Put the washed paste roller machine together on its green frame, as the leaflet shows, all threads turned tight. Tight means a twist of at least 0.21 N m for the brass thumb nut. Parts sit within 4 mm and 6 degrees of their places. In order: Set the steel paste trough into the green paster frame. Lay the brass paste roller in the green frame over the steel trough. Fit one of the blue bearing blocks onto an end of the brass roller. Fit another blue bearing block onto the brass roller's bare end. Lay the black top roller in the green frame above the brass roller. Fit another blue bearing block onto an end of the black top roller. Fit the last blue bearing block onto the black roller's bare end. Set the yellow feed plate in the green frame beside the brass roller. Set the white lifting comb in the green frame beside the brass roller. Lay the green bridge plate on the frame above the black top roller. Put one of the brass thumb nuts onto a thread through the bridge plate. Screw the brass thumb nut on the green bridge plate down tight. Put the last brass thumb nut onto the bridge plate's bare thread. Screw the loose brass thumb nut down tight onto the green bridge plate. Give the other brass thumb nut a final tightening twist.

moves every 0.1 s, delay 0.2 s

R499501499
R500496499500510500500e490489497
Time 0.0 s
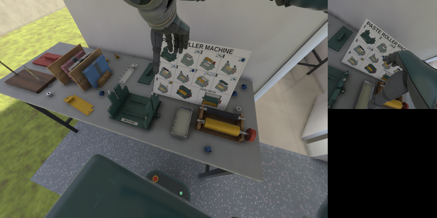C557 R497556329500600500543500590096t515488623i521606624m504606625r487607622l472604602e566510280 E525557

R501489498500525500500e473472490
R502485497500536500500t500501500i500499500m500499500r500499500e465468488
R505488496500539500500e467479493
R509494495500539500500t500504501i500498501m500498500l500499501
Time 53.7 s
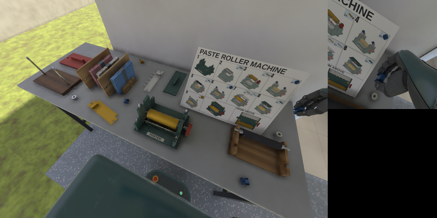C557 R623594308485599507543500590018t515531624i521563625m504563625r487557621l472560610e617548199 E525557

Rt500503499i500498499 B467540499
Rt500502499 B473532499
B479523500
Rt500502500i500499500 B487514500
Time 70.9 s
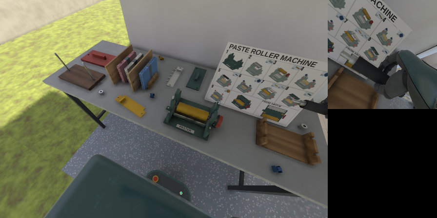C557 R640589303500600499542501591026t515526624i523567625m506567625r490542556l478542551e617547200 E525557

R498500500
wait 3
B500502500
B498509500
B495519500
B492530500
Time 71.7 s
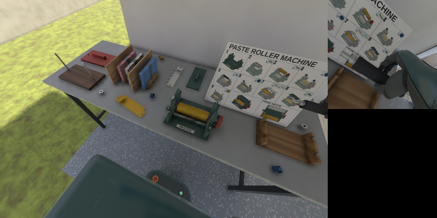C557 R640589304500600499542501591026t515526624i523567625m506567625r490542556l478542551e617547200 E525557

R496498500500500499500 B490540500
B488549500
B486555500
B484560500
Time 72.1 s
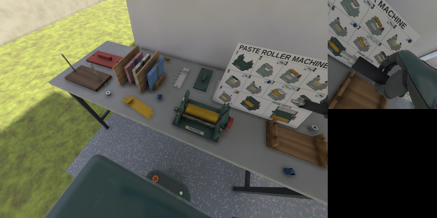C557 R639589304500600499542501591026t515526624i523567625m506567625r490542556l478542551e620546199 E525557

B483564500
R499499499 B483567500
Rt501521494m500490496r500501499 B483568500
B483567500
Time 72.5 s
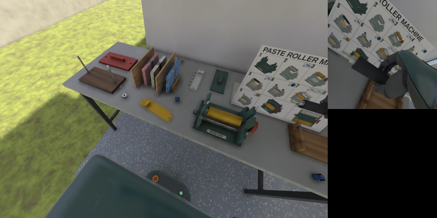C557 R640589304500600499542501591026t515526624i523567625m506567625r490542556l478542551e621546199 E525557

B484564500
B485559500
B486554500
B488547500
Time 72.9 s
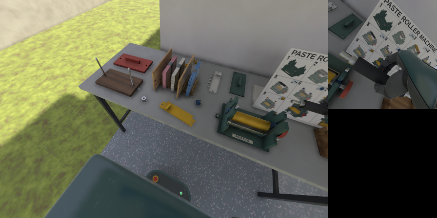C557 R640589304500600499542501591026t515526624i523567625m506567625r490543556l478542551e618547200 E525557

B490539499
B492530500
B495520500
B498510500
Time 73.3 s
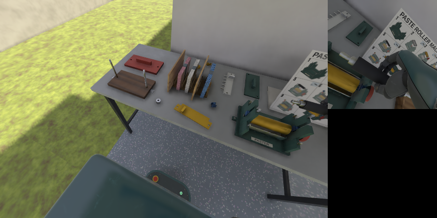C557 R640589304500600499542501591026t515526624i523567625m506567625r490543556l478542551e619547199 E525557

hold
hold
hold
hold
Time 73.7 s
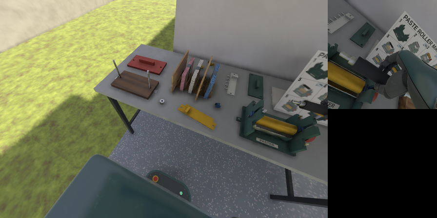C557 R640589304500600499542501591026t515526624i523567625m506567625r490543556l478542551e617547200 E525557

hold
hold
hold
E496500
E480500
